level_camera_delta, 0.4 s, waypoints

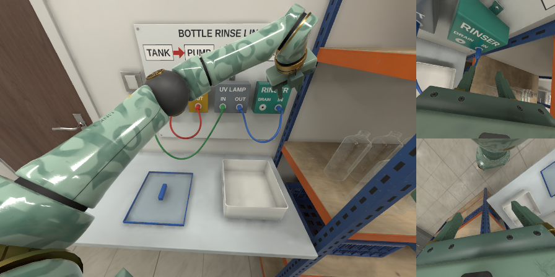R 257 117 47, 0 100 0, -88 0 48, 110. L 268 137 478, 45 73 52, 87 -49 -8, 45. Base. Head 29 34. Camera 1390, 0 57 82, 100 0 0

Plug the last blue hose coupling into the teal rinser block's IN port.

R500500500500500500500 L497449423494504489500 B500500500 E499500
